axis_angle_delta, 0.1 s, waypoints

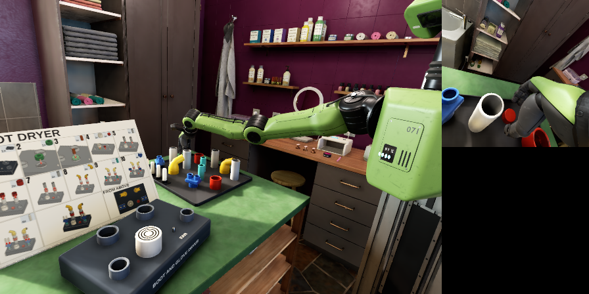R 481 -730 41, 0 0 -100, 0 -100 0, 50, tips 15 15 125, 24 78 126, 6 81 125, -10 40 66. Base. Camera 683 359 431, -32 -90 -30, -95 32 7

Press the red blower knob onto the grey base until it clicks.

position: 0.0 0.0 -1.2; rotation: -0.01 0.13 0.99 0.6; gripper: 4.7; thumb: 0.0 0.4 0.0; index: -0.1 -0.4 0.0; middle: 0.0 -0.2 0.0; ring: 0.0 0.0 -0.1
base: 0.0 0.0 0.0
